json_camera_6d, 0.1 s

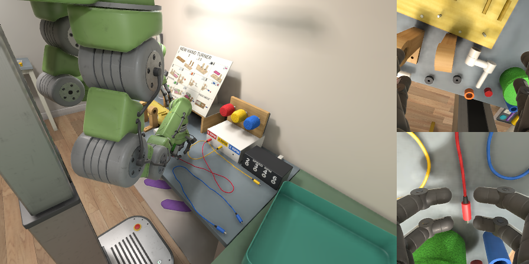R -92 109 904, -7 83 56, -56 43 -71, 21, tips 19 -18 130, 18 19 130, -18 19 131, -18 -19 131. L -222 -187 1042, -7 83 56, 88 32 -35, 126, tips 18 74 147, 18 -74 147, -18 -74 147, -18 74 147. Base. Camera 635, 7 -82 -56
{"right": {"position": [-0.092, 0.109, 0.904], "rotation": [0.822, 0.365, -0.436, -0.564, 0.428, -0.706], "gripper": 0.021, "thumb": [0.019, -0.018, 0.130], "index": [0.018, 0.019, 0.130], "middle": [-0.018, 0.019, 0.131], "ring": [-0.018, -0.019, 0.131]}, "left": {"position": [-0.222, -0.187, 1.042], "rotation": [0.467, -0.467, 0.751, 0.881, 0.317, -0.351], "gripper": 0.126, "thumb": [0.018, 0.074, 0.147], "index": [0.018, -0.074, 0.147], "middle": [-0.018, -0.074, 0.147], "ring": [-0.018, 0.074, 0.147]}, "base": [0.000, 0.000, 0.000]}

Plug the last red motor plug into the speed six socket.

{"right": {"position": [-0.095, 0.114, 0.904], "rotation": [0.859, 0.341, -0.381, -0.506, 0.453, -0.734], "gripper": 0.021, "thumb": [0.018, -0.018, 0.131], "index": [0.018, 0.019, 0.130], "middle": [-0.018, 0.019, 0.131], "ring": [-0.018, -0.019, 0.131]}, "left": {"position": [-0.223, -0.187, 1.042], "rotation": [0.467, -0.468, 0.750, 0.881, 0.317, -0.351], "gripper": 0.126, "thumb": [0.018, 0.074, 0.147], "index": [0.018, -0.074, 0.147], "middle": [-0.018, -0.074, 0.147], "ring": [-0.018, 0.074, 0.147]}, "base": [0.000, 0.000, 0.000]}
